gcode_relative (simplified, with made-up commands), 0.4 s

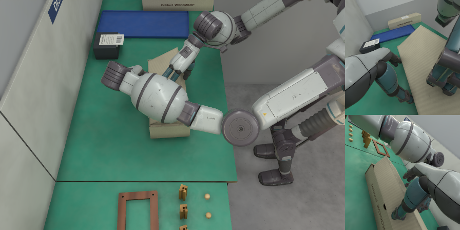R 669 112 937, 28 6 -96, 64 73 23, 119, tips 22 -12 151, 30 130 153, 6 130 155. L 794 92 871, -30 -1 -95, -10 99 2, 119, tips 23 10 151, 30 -132 153, 6 -130 155. Base. Camera 673 900 1790, 0 -59 -80, -100 0 0

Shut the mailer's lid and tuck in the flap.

T1 G91 G1 X3.8 Y8.4 Z11.8 A-7.6 B-5.1 C6.2 S117.3
T2 M100 (thumb) -2.2 6.4 -3.0
T2 M100 (index) -4.6 12.5 3.7
T2 M100 (middle) 0.0 7.1 1.0
